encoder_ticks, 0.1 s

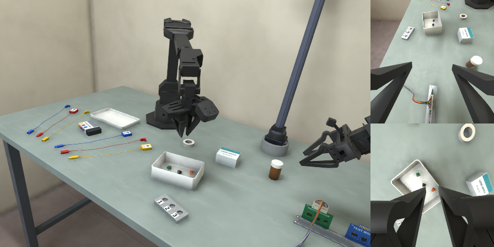R joints 43 15 89 2 84 -27, 347 -190 933, -11 -6 -99, -94 34 8, 21. L joints 36 -7 118 45 43 103, 329 151 981, 12 -69 -72, -99 -8 -9, 66. Camera 953 203 1290, -76 -50 -41, -57 82 8
2543,2213,3057,2068,2999,1741,21,2461,1967,3389,2555,2542,3216,66

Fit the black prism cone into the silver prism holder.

2553,2252,3031,2049,3005,1563,21,2461,1967,3389,2555,2542,3216,66
